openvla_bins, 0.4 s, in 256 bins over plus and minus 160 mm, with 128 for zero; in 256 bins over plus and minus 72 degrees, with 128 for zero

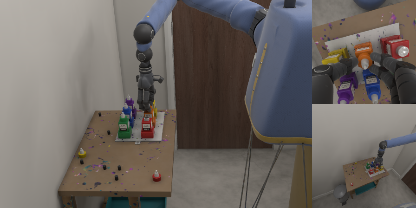R -37 7 1782, 6 88 46, -38 45 -81, 24, tips 0 -24 176, 15 23 178, -15 22 178. Base. Camera 946, -6 -89 -46

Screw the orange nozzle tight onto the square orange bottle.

128 129 128 132 190 161 15 128 128 128 128 128 128 128 128 128 128 128 128
